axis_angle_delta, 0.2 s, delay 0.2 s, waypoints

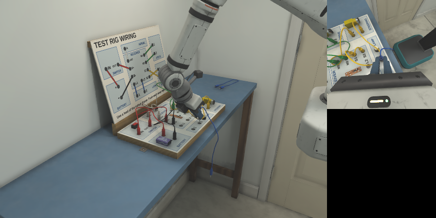R 516 51 884, -21 -57 -79, -94 34 0, 10. Base. Camera 138 908 1346, 48 -77 -43, -85 -53 0

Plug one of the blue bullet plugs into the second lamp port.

position: 0.0 0.0 -0.8; gripper: 0.0
base: 0.1 0.0 0.0
